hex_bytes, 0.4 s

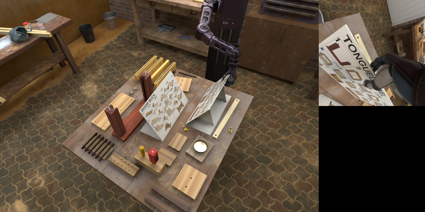R 377 989 1016, -65 76 -9, 70 54 -47, 28, tips 12 19 105, 20 60 105, 5 59 105, -9 34 55, -18 33 48. Base. Camera 1232, -6 77 64, 100 8 0

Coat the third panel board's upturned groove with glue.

77F7BD6F4800800800A788008008008008008008008008008008008008037FF80D800800800
